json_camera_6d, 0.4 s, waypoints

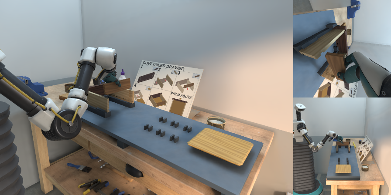R -146 -65 998, 51 49 71, -77 -12 63, 5, tips 15 36 124, 24 56 126, 7 56 125, -10 43 56, -22 42 51. Base. Camera 462, 4 -94 -32
{"arm": {"position": [-0.146, -0.065, 0.998], "rotation": [-0.393, 0.865, -0.311, -0.768, -0.123, 0.628], "gripper": 0.005, "thumb": [0.015, 0.036, 0.124], "index": [0.024, 0.056, 0.126], "middle": [0.007, 0.056, 0.125], "ring": [-0.010, 0.043, 0.056], "little": [-0.022, 0.042, 0.051]}, "base": [0.000, 0.000, 0.000]}

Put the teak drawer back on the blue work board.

{"arm": {"position": [-0.142, -0.056, 1.002], "rotation": [-0.389, 0.866, -0.313, -0.773, -0.122, 0.622], "gripper": 0.000, "thumb": [0.018, 0.052, 0.119], "index": [0.022, 0.047, 0.123], "middle": [0.005, 0.048, 0.121], "ring": [-0.011, 0.043, 0.056], "little": [-0.022, 0.042, 0.051]}, "base": [0.000, 0.000, 0.000]}
